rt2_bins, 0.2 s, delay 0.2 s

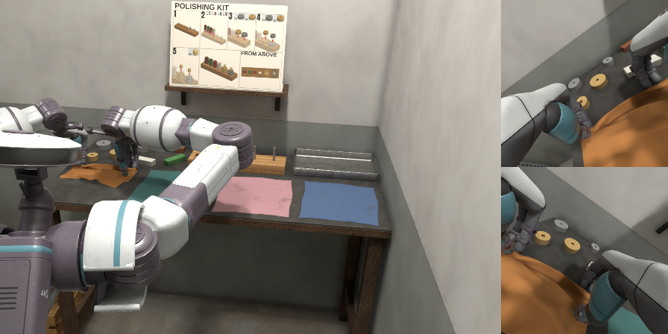R 890 -75 821, 0 1 -100, 98 -20 0, 40, tips 21 25 154, 30 86 154, 6 85 155. L 932 109 832, 0 1 -100, -98 19 0, 0, tips 21 -49 153, 30 -65 155, 5 -65 153. Base. Camera -730 -387 1582, 90 -8 -43, -8 -100 3

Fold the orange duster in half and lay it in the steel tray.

0 130 128 128 128 128 128 183 128 128 128 128 126 128 128 126 128 128 128 128 128 128 128 255 128 128 128 128 128 128 128 128 128 128 128 128
